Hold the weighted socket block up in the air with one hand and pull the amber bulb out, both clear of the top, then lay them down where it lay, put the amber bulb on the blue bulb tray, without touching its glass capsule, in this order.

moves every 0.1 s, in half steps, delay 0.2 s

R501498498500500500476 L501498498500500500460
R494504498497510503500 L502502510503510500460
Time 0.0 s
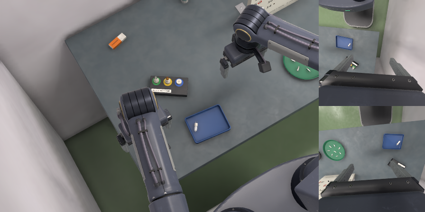C570 R539841404500600500414500450110e603769360 L474828348500600500414500450110e497770273

R480514499493524505500 L503510527507524495460
R467524501489540506500 L504518544511540494500
R459530501485550508500 L504522556512550492500
R455532500484556510500 L507524562515556492460
R453530499485556511500 L507524562516558490460
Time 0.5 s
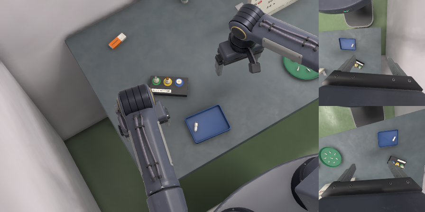C570 R533845404495600493404494473086e597770362 L474832357505600505404506473082e495770279

R453530499485558511500 L506524561516558490460
R453530502484558512500 L506524561515556492468
R452532503484558512500 L507524562515558492500
R453532502485556511500 L507522559516558490500
R452530501485556511500 L507522559516556490500
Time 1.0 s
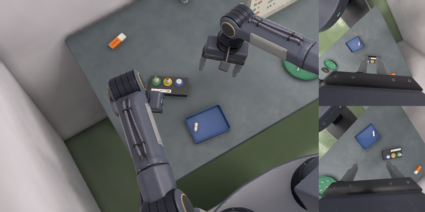C570 R520854405480597485405484527086e589773366 L476839373519597512405515526021e489772292

R453530502485556511500 L508524558516556490500
R452530503485556511500 L507524559515558492500
R454530505484556510500 L505522558515558492500
R452530503482558511500 L505524558516558490500
R454530505484558512500 L508524558516556490500
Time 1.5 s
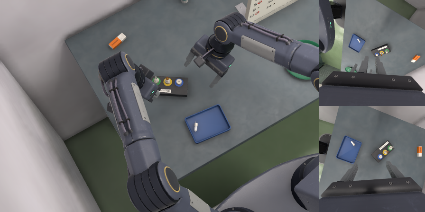C570 R507862406464592486432484572086e582776367 L477845389534593511432516572021e481780308

R452530506485556511500 L508524558516556490500
R454530507485556511500 L507522556515558492500
R455530506485556511500 L505524555515556492500
R455530506485556511500 L505524555515556492500
R462524507486548509500 L505520546514548493500
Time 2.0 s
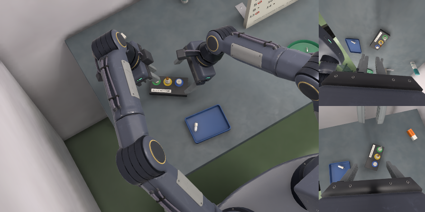C570 R493871408449586497484494598086e574779366 L478852406547588502484507598021e474795327

R472520505489538506500 L505516536511538494500
R483512501496524505500 L504508522507524495500
R493504499
R501500498499502502500
hold
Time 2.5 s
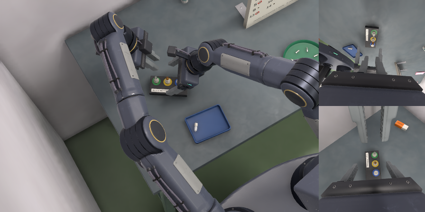C570 R487876409446584505508500600086e568781364 L478855413550586496508500600021e474807341

hold
hold
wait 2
R503496497 L505498497
hold
hold
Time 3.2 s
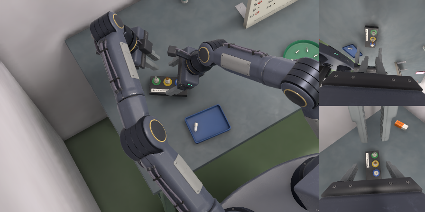C570 R487875409446584504508500600086e568781364 L479855412550586496508500600021e474807340

L501498498
hold
R503504500
R500528500
R499552502
R499562502501500498500
R499556502
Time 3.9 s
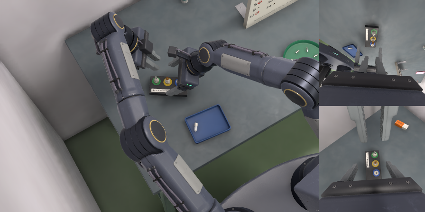C570 R487879409446584504508500600086e567783367 L479855412550586496508500600021e474807340

R501542498502500501500
R503530500
R501514498
hold
hold
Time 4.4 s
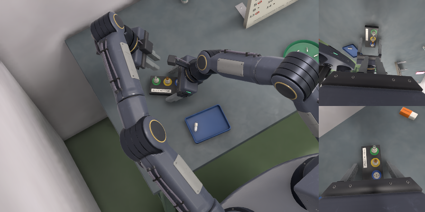C570 R487891410446584505508500600086e564788372 L479855412550586496508500600021e474807340

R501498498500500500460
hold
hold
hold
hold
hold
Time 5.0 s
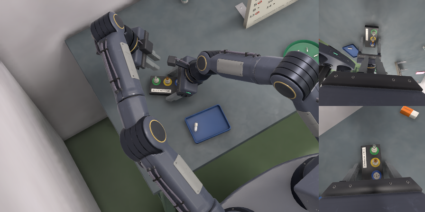C570 R486891409446584505508500600063e564788372 L479855412550586496508500600021e474807340

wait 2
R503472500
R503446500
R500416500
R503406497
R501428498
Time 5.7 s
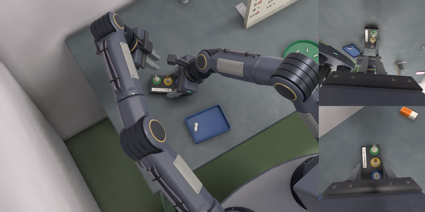C570 R486885410446584504508500600061e566784367 L479855412550586496508500600021e474807340

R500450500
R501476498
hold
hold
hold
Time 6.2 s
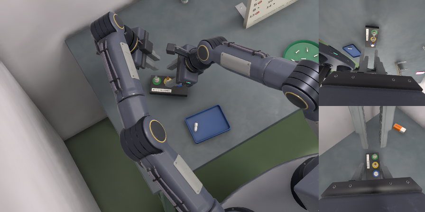C570 R487871409446584505508500600046e569780362 L479855412550586496508500600021e474807340

R501498498500500500540
hold
hold
hold
hold
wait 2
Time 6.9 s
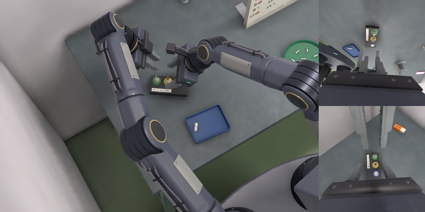C570 R487871409446584505508500600073e569780362 L479855412550586496508500600021e474807340

hold
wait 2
R503522500
R503546500500502500500
R503560503
R502558501499502502500
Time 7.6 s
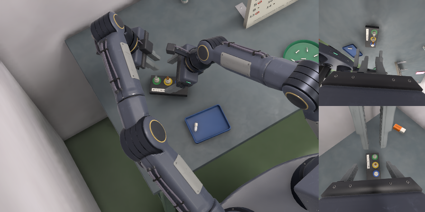C570 R487874409446584505508500600086e567782364 L479855412550586496508500600021e474807340

R503554500
R503546497
R503534497
R503524500
R503512500
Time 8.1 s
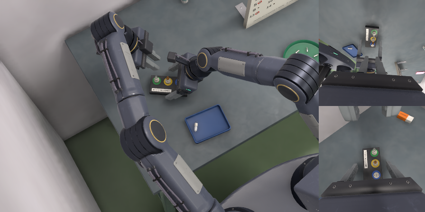C570 R487888410446584505509500600086e565787371 L479855412550586496508500600021e474807340

hold
hold
R501498498
R501498498502500501460
hold
hold
